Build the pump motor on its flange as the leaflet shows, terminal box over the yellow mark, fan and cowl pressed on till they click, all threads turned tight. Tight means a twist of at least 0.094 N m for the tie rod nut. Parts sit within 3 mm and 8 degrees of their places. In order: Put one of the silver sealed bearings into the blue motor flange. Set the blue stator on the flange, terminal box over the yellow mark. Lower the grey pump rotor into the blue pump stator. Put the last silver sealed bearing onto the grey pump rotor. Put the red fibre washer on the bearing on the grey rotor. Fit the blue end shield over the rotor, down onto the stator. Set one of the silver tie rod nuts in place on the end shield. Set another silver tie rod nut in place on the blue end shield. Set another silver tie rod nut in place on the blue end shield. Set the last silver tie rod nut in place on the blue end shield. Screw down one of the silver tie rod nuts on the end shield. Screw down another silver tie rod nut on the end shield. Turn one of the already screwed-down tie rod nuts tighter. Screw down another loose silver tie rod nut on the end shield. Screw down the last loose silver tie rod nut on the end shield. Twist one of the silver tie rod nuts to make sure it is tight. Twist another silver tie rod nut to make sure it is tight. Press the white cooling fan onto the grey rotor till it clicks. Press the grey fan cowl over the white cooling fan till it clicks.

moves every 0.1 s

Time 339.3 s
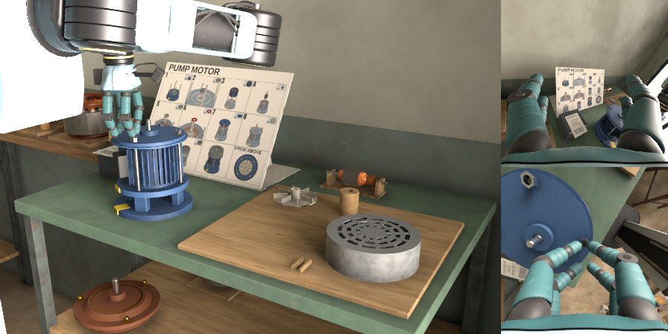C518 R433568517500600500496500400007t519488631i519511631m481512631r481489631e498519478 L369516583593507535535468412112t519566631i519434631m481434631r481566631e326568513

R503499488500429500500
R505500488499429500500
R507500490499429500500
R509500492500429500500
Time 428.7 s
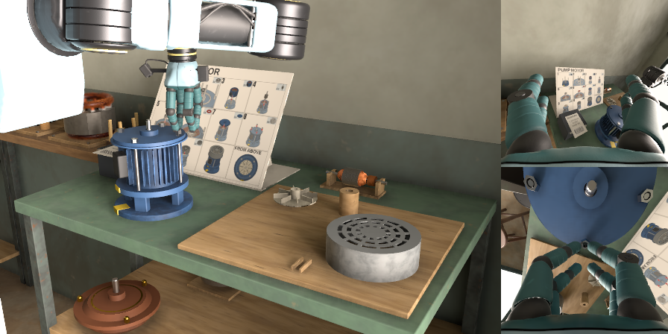C518 R463568528500600500517500599008t519488631i519512631m481512631r481488631e508515466 L369516583593507535535468412112t519566631i519434631m481434631r481566631e327568512

hold
hold
hold
R500500498500503500500t500505500i500495500m500495500r500504500
R500501497500507500500
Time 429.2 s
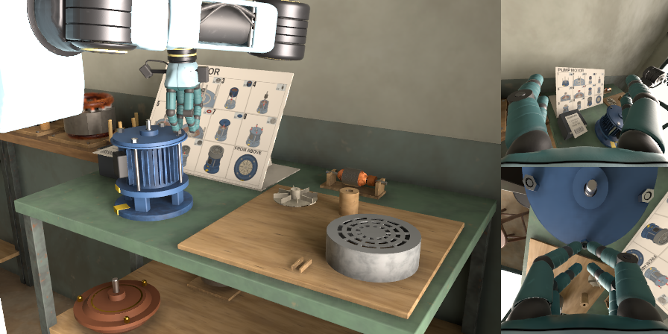C518 R463568528500600500518500598004t519490631i519510631m481510631r481490631e508515466 L369516583593507535535468412112t519566631i519434631m481434631r481566631e327568512

R500501496500517500500t500505500i500495500m500495500r500504500
R499502494500528500500t500505500i500495500m500495500r500504501
R497503492500543500500i500495500r500504501
R495504491500556500500t500503498i500495498m500495498r500504498
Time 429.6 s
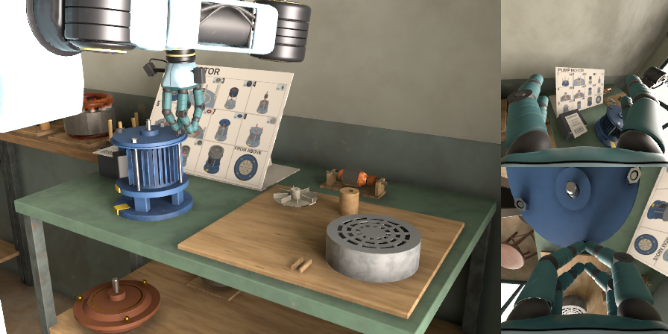C518 R462568526500600501552500585000t519494632i519508632m481507632r481493632e509516465 L369516583593507535535469412112t519566631i519434631m481434631r481566631e327568512

R493504491499564500500t500509495i500486493m500486493r500513493
R492504492499567500500t500514493i500478488m500479488r500520488
R490504494499568500500t500515492i500476487m500477486r500521487
R489504495499568500500i500477487m500478487r500521488
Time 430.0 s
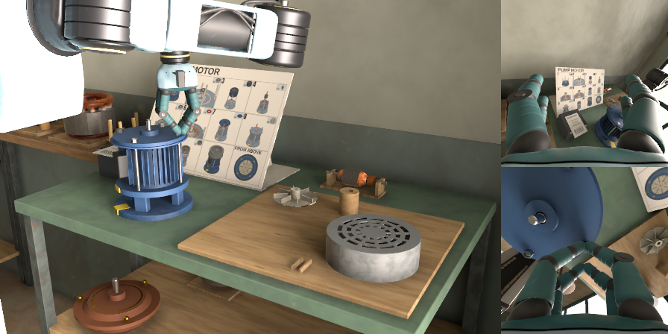C518 R459568525500600501597500522000t519495631i519507631m481505631r481494630e509518465 L369516583593507535535468412112t519566631i519434631m481434631r481566631e327568512

R489504498499569500500
R489504500499569500500
R490504502499569500500
R491504504499568500500
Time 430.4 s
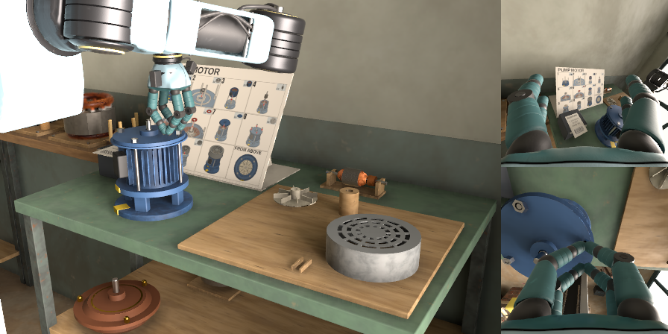C518 R456569525501600501588500452000t519495631i519507631m481505631r481494630e507520468 L369516583593507535535468412112t519566631i519434631m481434631r481566631e327568512

R492504505500568501500
R494504507500568501500
R496504508500568501500
R497504508500568501500
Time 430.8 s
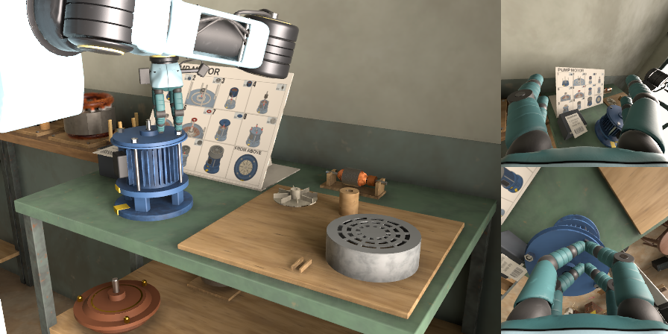C518 R454569528501600500516500401000t519495631i519507631m481505631r481494630e504522471 L369516583593507535535468412112t519566631i519434631m481434631r481566631e327568512

R500504509500569501500
R502504508500569501500
R504504508500569501500
R505504507500568501500
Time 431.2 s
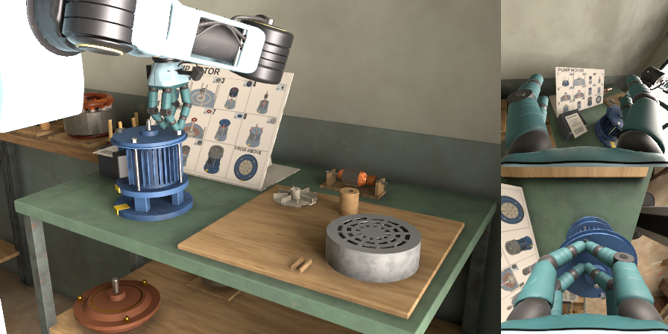C518 R455569532501600500439500421000t519495631i519507631m481505631r481494630e502525472 L369516583593507535535468412112t519566631i519434631m481434631r481566631e327568512

R507504505500568501500
R508504503500568501500
R509504501501569500500e503502496
R510504500501567500500e505500494
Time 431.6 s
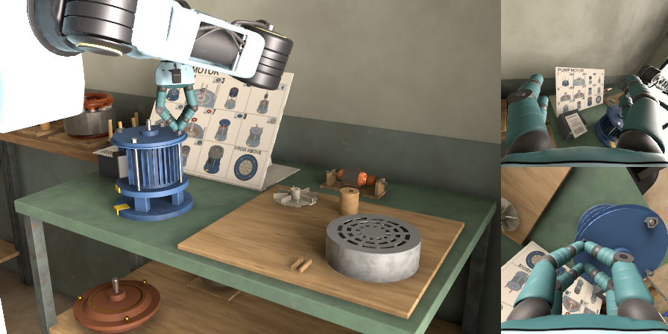C518 R458569533501600500400500490000t519494631i519506631m481505631r481494630e501526472 L369516583593507535535468412112t519566631i519434631m481434631r481566631e327568512

R509504498501560500500e505500494
R507504497501549501500e503504494
R504504497500531501500
hold
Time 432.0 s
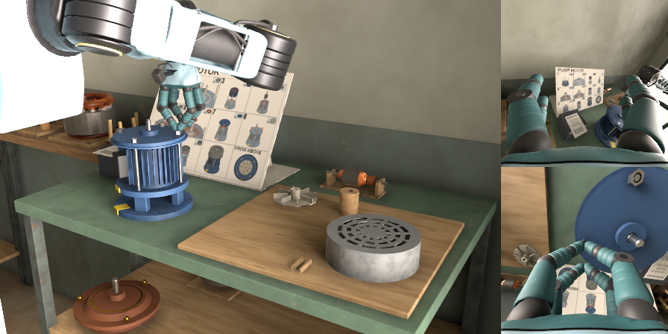C518 R460569533500600499409500542000t519494631i519506631m481505631r481494630e502526471 L369516583593507535535469412112t519566631i519434631m481434631r481566631e326568512

R500504499500505500500
hold
hold
R499502499501498500500i500478488
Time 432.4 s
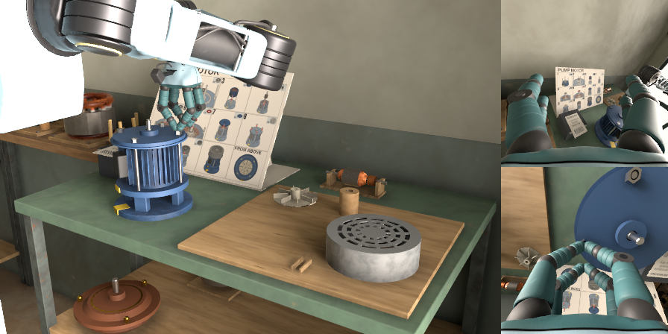C518 R461569533500600499410500544000t519494631i519506631m481505631r481494630e502526471 L369516583593507535535469412112t519566631i519434631m481434631r481566631e327568512

R499501499501495500500t499510495i500484492m500485491r500514492
R498499499501491500500t499501498i500496497m500497497r500503497
R497497500501486500500t499495500i500504500m500506500r500495500
R496496500500476500500t500495501i500505501m500506501r500495501
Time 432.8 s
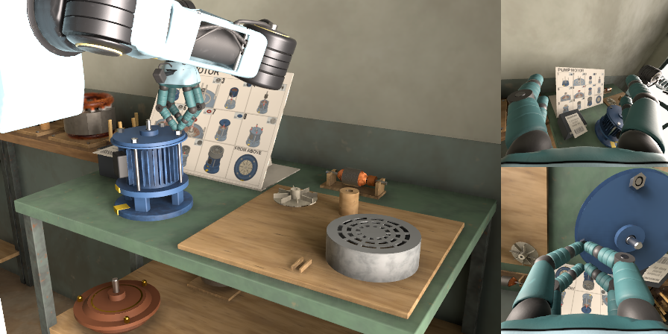C518 R460569533500600500406500535000t518493630i519507630m481507630r481493630e502526471 L369516583593507535535468412112t519566631i519434631m481434631r481566631e326568512

R494496500500466500500t500496501m500505501
R492497499500452500500
R491498498500440500500
R490499496500432500500i500501500
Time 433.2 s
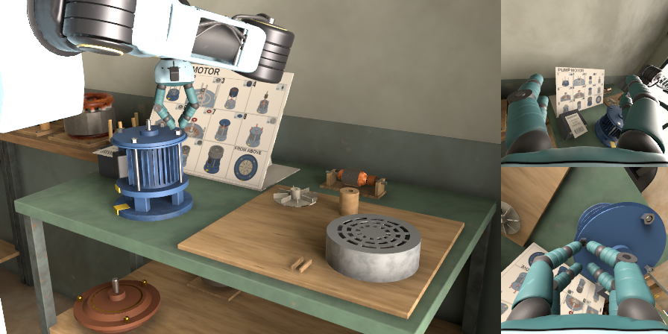C518 R457568533500600500401500484006t518489631i519511631m481511631r481489631e502524472 L369516583593507535535468412112t519566631i519434631m481434631r481566631e326568512

R490499494500430500500
R491500492500429500500
R493500490500429501500
R495500488500429501500
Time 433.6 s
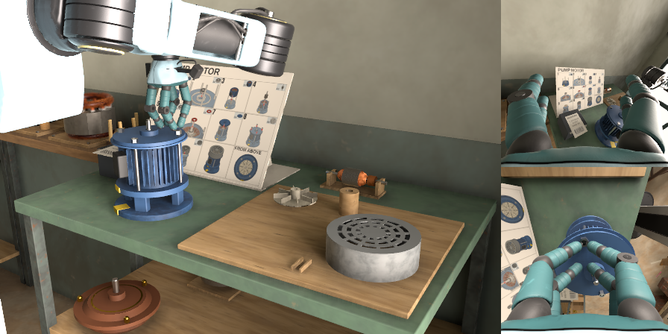C518 R454568531500600500456500410007t518489631i519512631m481511631r481489631e502522473 L369516583593507535535468412112t519566631i519434631m481434631r481566631e326568512

R497499487500429500500
R500500487500429500500
R502500487500429500500
R505499488500429500500
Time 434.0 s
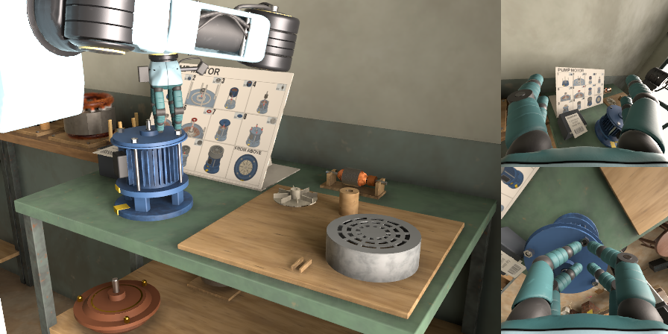C518 R454568527500600500539500408007t518489631i519512631m481511631r481489631e504520471 L369516583593507535535468412112t519566631i519434631m481434631r481566631e327568512

R507499489500429500500
R509500491500429500500
R510500493499429500500
R511500495499429500500
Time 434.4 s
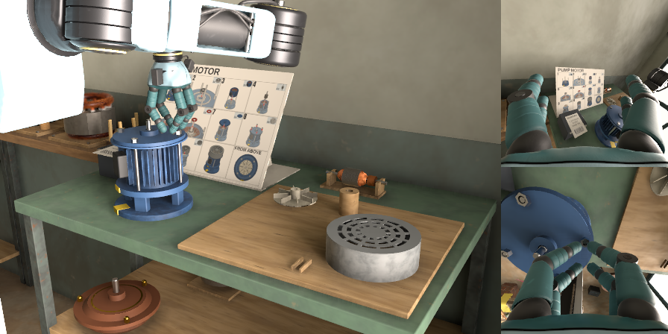C518 R456568525500600500591500459007t518489631i519512631m481511631r481489631e507518468 L369516583593507535535468412112t519566631i519434631m481434631r481566631e327568512

R511499497499429500500
R511500500500429501500
R511499502500429501500
R510500504500429500500
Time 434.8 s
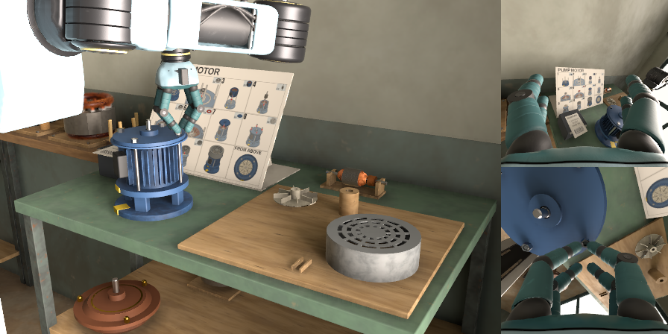C518 R460568525500600500591500542007t518489631i519512631m481511631r481489631e509516466 L369516583593507535535468412112t519566631i519434631m481434631r481566631e327568512

R509499506500429500500
R507500508500428500500
R505501509500430500500
R503503508500439500500
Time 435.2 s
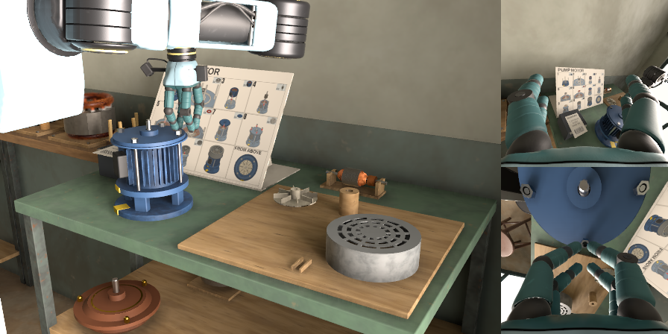C518 R463568528500600500518500598007t518489631i519512631m481511631r481489631e509515466 L369516583593507535535468412112t519566631i519434631m481434631r481566631e327568512

R501503506500451500500
R500502503500470500500
R500501501501485500500
hold
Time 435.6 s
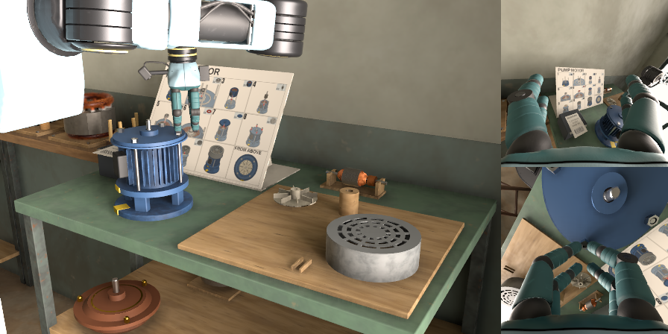C518 R463569530500600500482500598007t518489631i519512631m481511631r481489631e508514468 L369516583593507535535468412112t519566631i519434631m481434631r481566631e327568512

hold
hold
R500500498500503500500t500505500i500494500m500495500r500505500
R500501497500508500500
R500501496500517500500t500505500i500499500m500494500r500505500
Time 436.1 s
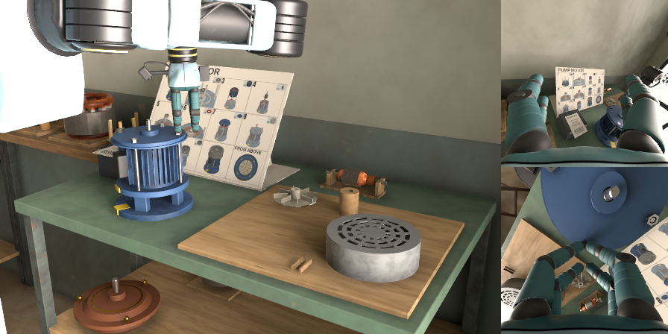C518 R463569530500600500485500599001t518492631i519509632m481508631r481492631e508514467 L369516583593507535535468412112t519566631i519434631m481434631r481566631e327568512

R500502494500528500500t500503499i500494498m500495498r500504498
R499503491500545500500t500508496i500485493m500487494r500513494
R498504489500560500500t500513494i500477489m500480489r500520489
R495504489500569500500t500514492i500477487m500478487r500522487
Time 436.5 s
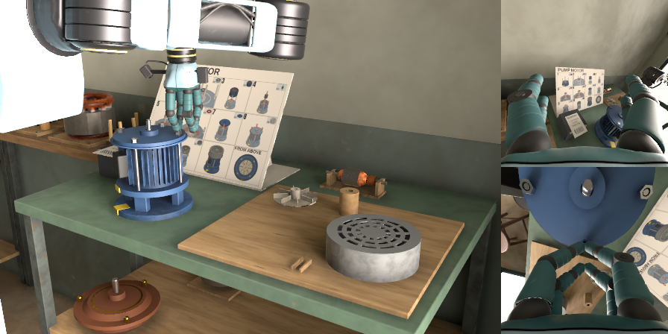C518 R463569527500600501531499595000t518494630i519507631m481505631r481495631e509515466 L369516583593507535535468412112t519566631i519434631m481434631r481566631e327568512

R493504489500572500500t500514493r500521488
R491504491499573500500
R490504492499574500500m500479488
R489504495499574500500
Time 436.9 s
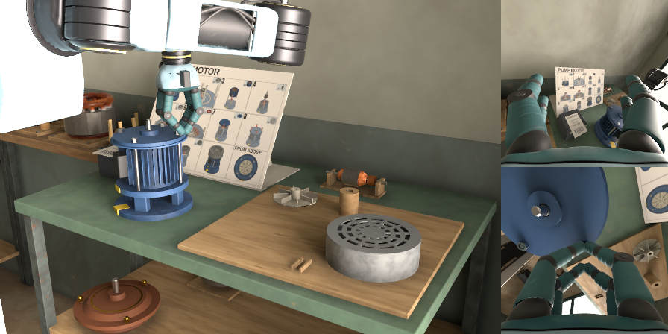C518 R460569525500600501588499548000t519494630i519507631m481505631r481495630e509517465 L369516583593507535535468412112t519566631i519434631m481434631r481566631e327568512

R488504497499574500500
R488504500500573501500
R489504502500573501500
R490504505500573501500
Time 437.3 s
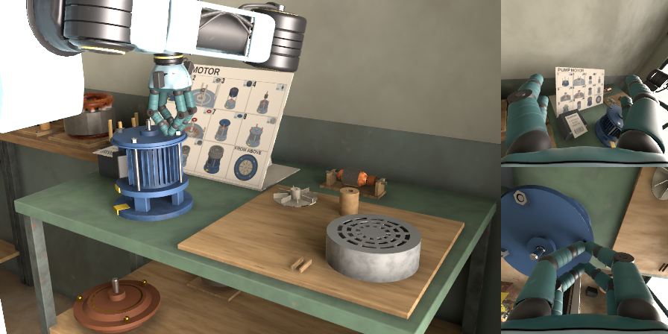C518 R457569525501600501593500463000t519494630i519507631m481505631r481495630e507520468 L369516583593507535535468412112t519566631i519434631m481434631r481566631e327568512

R491503507499574501500
R493503508499574501500
R496503509499574501500
R498504509500574501500
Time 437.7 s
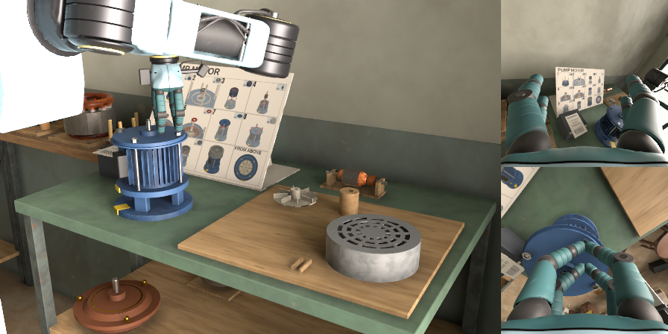C518 R454569528501600500519500402000t519494630i519507631m481505631r481495630e504522471 L369516583593507535535468412112t519566631i519434631m481434631r481566631e327568512

R501504509500574501500
R503504509500573501500
R505504508500573500500
R507504506500574500500
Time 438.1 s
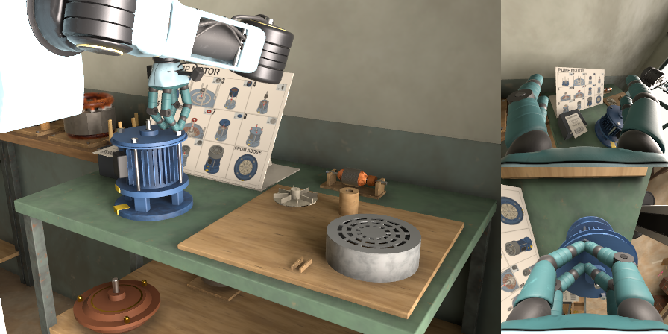C518 R455569532501600500437500422000t519494630i519507631m481505631r481495630e501525473 L369516583593507535535469412112t519566631i519434631m481434631r481566631e327568512

R509504504501574501500
R510504502501574501500
R511504500501572501500
R509504498500563500500
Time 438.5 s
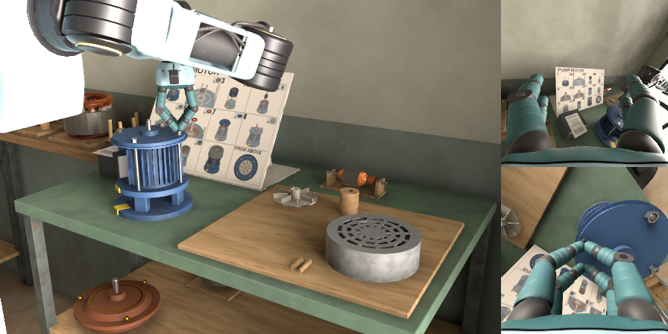C518 R458569534500600500400500498000t519494630i519506631m481505631r481495630e501527472 L369516583593507535535468412112t519566631i519434631m481434631r481566631e327568512

R507504497500551500500
R504504497500532500500
hold
hold
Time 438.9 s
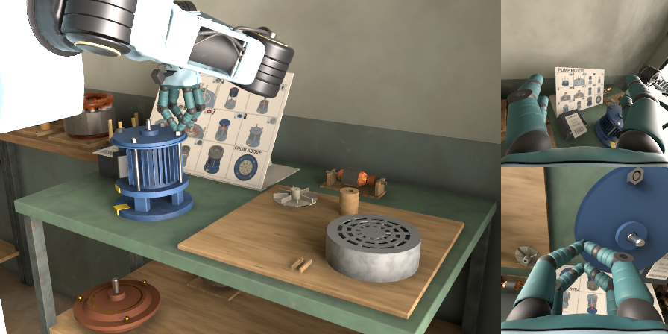C518 R460569533500600499410500543000t519494630i519506631m481505631r481495630e501529471 L369516583593507535535469412112t519566631i519434631m481434631r481566631e327568512

hold
hold
R499502499501498500500t500512493i500480489m500481489r500519489
R499501499501496500500t500505497i500490495m500491495r500509495
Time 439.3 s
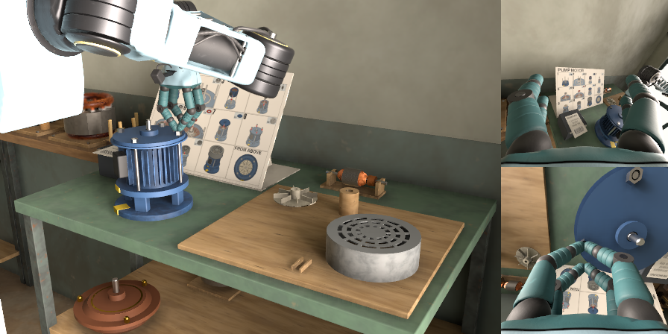C518 R460569533500600499409500542000t519494630i519506630m481505631r481495630e501529471 L369516583593507535535468412112t519566631i519434631m481434631r481566631e327568512

R498499499501491500500t500498500i500501499m500502499r500498499
R498497499500486500500t500495501i500506501m500506501r500494501
R496496500500476500500m500505501
R495496500500466500500i500504501
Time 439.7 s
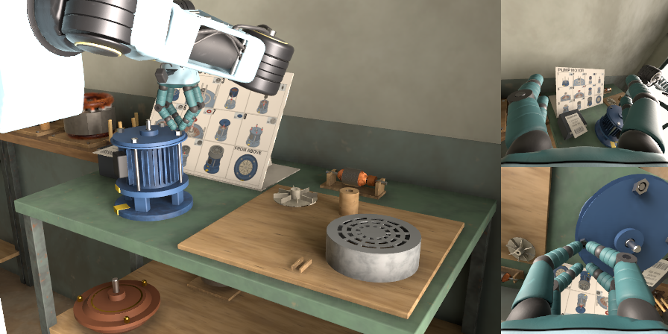C518 R459568533500600499403500523005t519489631i519511631m481510631r481490631e501528471 L369516583593507535535468412112t519566631i519434631m481434631r481566631e326568512

R492497499500452500500m500502500
R491498498500440500500r500499500
R490499496500433501500
R490500493500430501500
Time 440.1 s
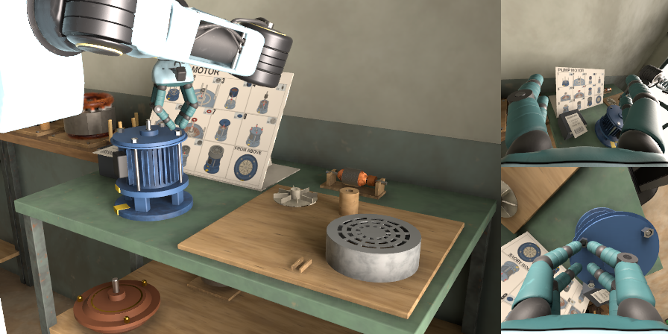C518 R457568533500600499407500464006t519489631i519511631m481511631r481489631e501526473 L369516583593507535535468412112t519566631i519434631m481434631r481566631e326568512

R491500491500429501500
R493499490500429500500
R495499489500429500500
R498499488500429500500
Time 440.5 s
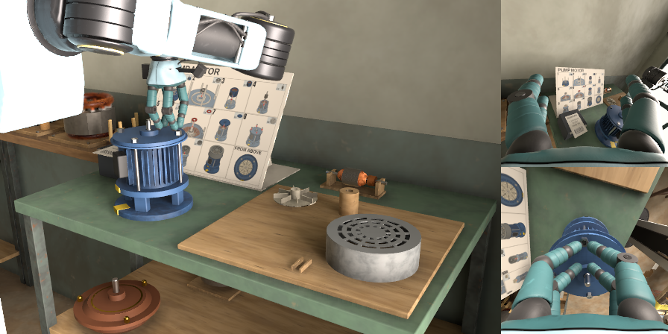C518 R454568530500600500476500403006t519489631i519511631m481512631r481489631e502523472 L369516583593507535535468412112t519566631i519434631m481434631r481566631e326568512

R500500487500429500500
R502500487500429500500
R504500488500429501500
R507500489500429501500
